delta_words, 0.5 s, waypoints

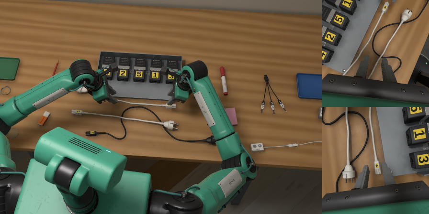R 48 1466 865, -39 92 3, 7 0 100, 30. L -169 1410 837, 42 90 9, 20 0 -98, 30. Camera 1539, 1 87 49, 100 -1 0

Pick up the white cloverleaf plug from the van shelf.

R left 5 down 54 away 2 cw 1 close 3 L right 0
